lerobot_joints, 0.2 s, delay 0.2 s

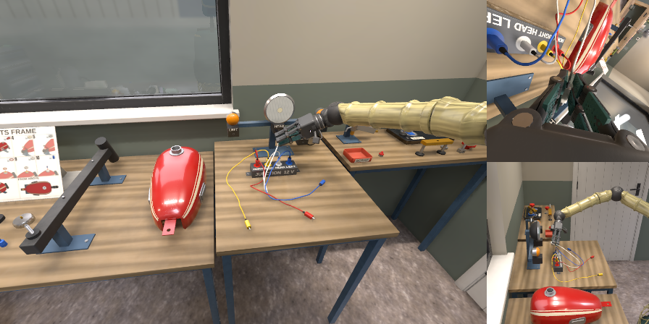R joints 112 35 49 71 4 -57 -21, 928 -136 164, 4 87 -50, -27 49 83, 13. Torso joints 526. Camera 138 1 592, 82 2 -57, 2 -100 0
{"j1.pos": 112.3, "j2.pos": 35.2, "j3.pos": 48.8, "j4.pos": 71.4, "j5.pos": 3.6, "j6.pos": -57.0, "j7.pos": -21.4, "grip.pos": 11, "t1.pos": 526.1}

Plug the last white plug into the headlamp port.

{"j1.pos": 107.4, "j2.pos": 26.4, "j3.pos": 45.9, "j4.pos": 51.1, "j5.pos": 5.5, "j6.pos": -80.5, "j7.pos": -11.2, "grip.pos": 0, "t1.pos": 526.2}
